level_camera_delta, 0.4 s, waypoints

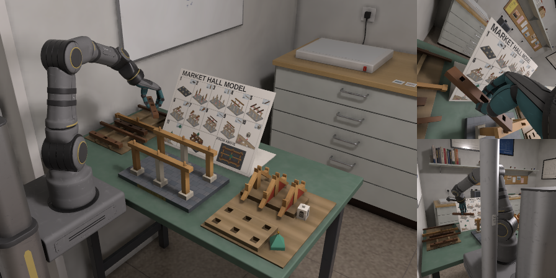R -209 626 1416, 0 100 0, 97 0 24, 15, tips 12 25 104, 17 52 106, 3 53 105. Base. Camera 803, 0 48 88, 100 0 0

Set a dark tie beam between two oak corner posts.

R565498391500543500485t503515496i500489496m500496498 B500500500
